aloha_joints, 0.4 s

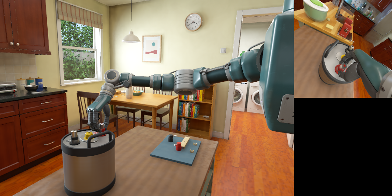R joints 71 20 -63 48 99 -78 -57, 650 -40 1039, -14 3 -99, 16 99 0, 19, tips 15 30 124, 24 64 125, 7 64 125, -9 40 63, -20 39 57. Torso joints 828. Base. Camera 147 522 1310, 46 -87 -19, -88 -47 2
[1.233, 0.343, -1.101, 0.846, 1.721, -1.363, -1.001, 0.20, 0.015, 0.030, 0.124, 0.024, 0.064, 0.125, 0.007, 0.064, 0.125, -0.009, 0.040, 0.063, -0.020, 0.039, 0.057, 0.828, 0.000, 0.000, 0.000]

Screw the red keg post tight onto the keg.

[1.151, 0.555, -1.162, 1.332, 1.346, -1.000, -0.034, 0.03, 0.016, 0.043, 0.120, 0.023, 0.057, 0.122, 0.005, 0.057, 0.122, -0.010, 0.040, 0.059, -0.020, 0.039, 0.054, 0.828, 0.000, 0.000, 0.000]
